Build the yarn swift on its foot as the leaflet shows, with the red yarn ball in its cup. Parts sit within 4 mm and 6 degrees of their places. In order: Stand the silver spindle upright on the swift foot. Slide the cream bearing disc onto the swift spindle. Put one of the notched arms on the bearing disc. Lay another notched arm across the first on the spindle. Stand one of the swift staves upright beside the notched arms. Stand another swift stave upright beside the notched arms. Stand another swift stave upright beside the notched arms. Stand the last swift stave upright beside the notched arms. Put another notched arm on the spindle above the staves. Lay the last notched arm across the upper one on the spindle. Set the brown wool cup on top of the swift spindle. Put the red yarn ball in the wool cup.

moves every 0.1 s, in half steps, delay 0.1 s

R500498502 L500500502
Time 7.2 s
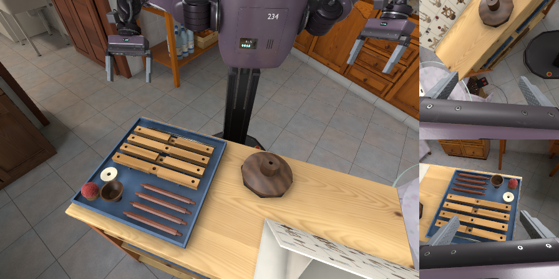C550 R439601392498573432400500504110e430573509 L623591402480590462466530589110e661549499

R500496502 L500496502
R500486502e500486500 L500486502e500486500
R500472502e500472500 L502472502e500472500
R500460502e500462500 L502460502e500462500
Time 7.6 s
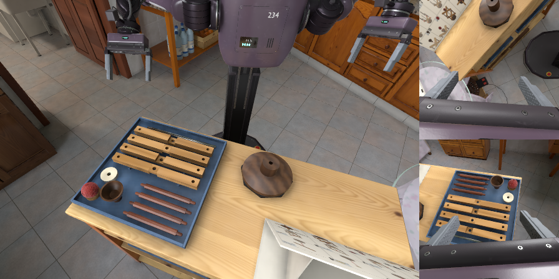C550 R439598392498573432400500504110e430572509 L623589402480590462466530589110e660548499

R502452502e498458498 L500452502e500456498
R502450502e497456497 L500450502e500454498
R500452500e500456498 L500454502e500456500
R500456500e500456500 L500458500e500458500
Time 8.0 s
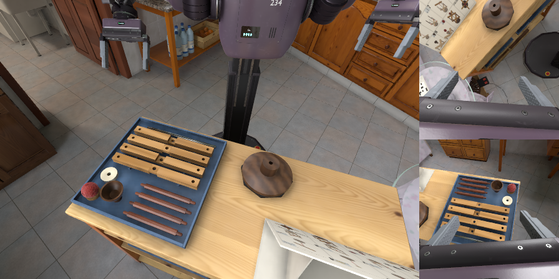C550 R439588392498573432400500504110e430563508 L623578402480590462466530589110e660538499

R500460502e500460500 L500460500e500460500
R500460502e500462500 L500460502e500462500
R500460502e500462500 L500460502e500462500
R500464502e500462502 L500464502e500464500
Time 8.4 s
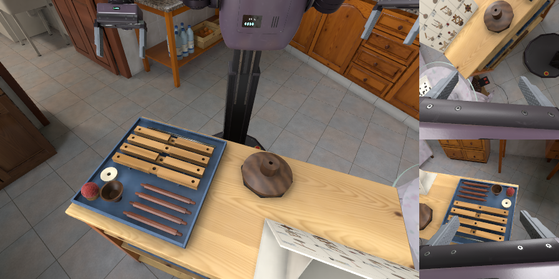C550 R439579392498573432400500504110e430554508 L623569402480590462466530589110e660529499

R500462502e500464500 L500462502e500462500
R502460502e500462500 L500460502e500460500
R502460500e500460500 L500462502e500460500
R500462502e500460502 L500464502e500462500
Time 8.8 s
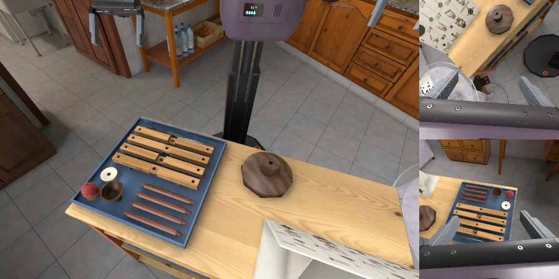C550 R439570392498573432400500504110e430545508 L623560402480590462466530589110e660520499

R500468502e503462503 L500468502e500464502
R500478502e503470505 L500478502e502472502
hold
hold
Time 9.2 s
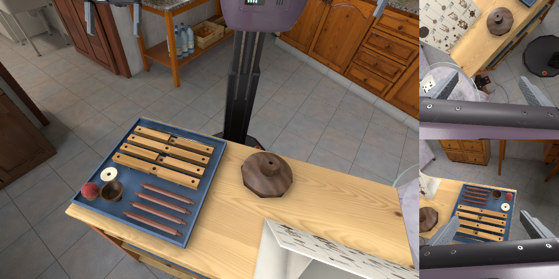C550 R439564392498573432400500504110e430537509 L623555402480590462466530589110e661513499

hold
hold
hold
B501499502
B506493513
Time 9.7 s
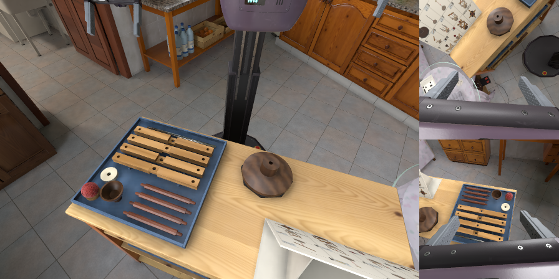C550 R439565392498573432400500504110e430537509 L623555402480590462466530589110e661513499

B516483530
B524475544
B526473548
B522477542
